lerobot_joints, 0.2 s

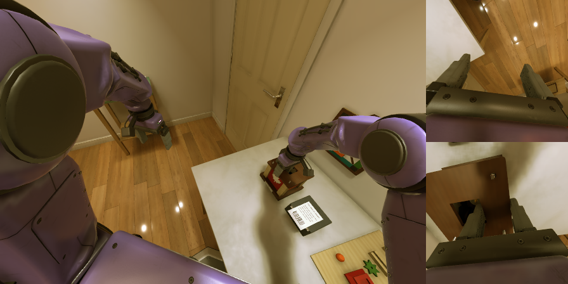R joints 132 -12 1 90 25 -49 -26, 545 -176 144, 0 0 -100, -64 77 1, 48. L joints 170 -18 -24 121 44 -70 -16, 400 330 329, 0 0 -100, 0 100 0, 94. Torso joints 800. Base. Camera 126 24 715, 65 20 -74, 30 -95 0
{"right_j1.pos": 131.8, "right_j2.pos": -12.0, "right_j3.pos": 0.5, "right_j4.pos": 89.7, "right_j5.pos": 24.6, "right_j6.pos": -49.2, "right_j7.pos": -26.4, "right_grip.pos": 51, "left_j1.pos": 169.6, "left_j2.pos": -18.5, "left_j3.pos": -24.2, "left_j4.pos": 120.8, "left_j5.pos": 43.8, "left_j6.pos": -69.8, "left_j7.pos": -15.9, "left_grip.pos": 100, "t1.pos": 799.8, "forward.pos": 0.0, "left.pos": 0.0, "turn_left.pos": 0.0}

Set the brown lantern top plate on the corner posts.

{"right_j1.pos": 131.7, "right_j2.pos": -11.9, "right_j3.pos": 0.6, "right_j4.pos": 89.6, "right_j5.pos": 24.4, "right_j6.pos": -49.2, "right_j7.pos": -26.8, "right_grip.pos": 68, "left_j1.pos": 169.6, "left_j2.pos": -18.5, "left_j3.pos": -24.2, "left_j4.pos": 120.8, "left_j5.pos": 43.8, "left_j6.pos": -69.8, "left_j7.pos": -15.9, "left_grip.pos": 100, "t1.pos": 799.8, "forward.pos": 0.0, "left.pos": 0.0, "turn_left.pos": 0.0}
